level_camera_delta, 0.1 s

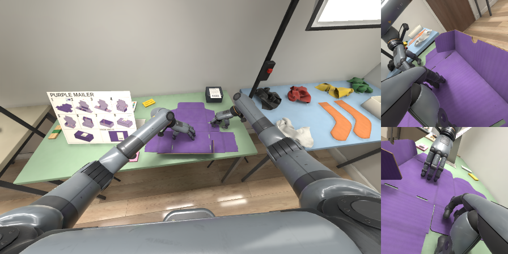R 184 652 513, -9 99 -12, -97 -6 25, 22, tips 17 20 107, 26 73 109, 6 44 74, -13 40 66. L -41 645 426, 3 100 2, -100 3 -5, 96, tips 17 10 122, 29 -106 123, 6 -107 125, -18 -107 121. Base. Head -4 52. Camera 662, 0 79 62, 100 0 0

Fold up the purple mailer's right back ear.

R501503503500500500501t500499500i500501501m500500500r500500500 L497521498497499507500t501498500m500503502 B500500500
